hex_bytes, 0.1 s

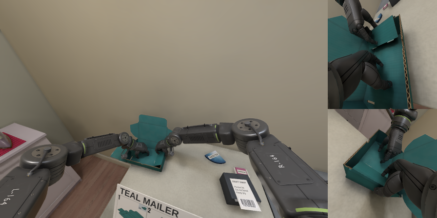R -11 599 403, 9 100 -3, -91 9 39, 23, tips 13 16 104, 12 65 105, 5 37 60, -8 34 53, -18 33 48. L -132 635 416, 0 100 1, -96 1 -29, 31, tips 13 -9 104, 12 -69 106, 5 -36 62, -8 -34 56, -18 -33 50. Base. Camera 1450, 0 55 83, 100 0 0

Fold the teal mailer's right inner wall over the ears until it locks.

7FC8277CD7417F6801E818007B380D80084080D8008008008017FF80E8008008007FB801804800800800936800800800800800800800800800800800800800800800800800800
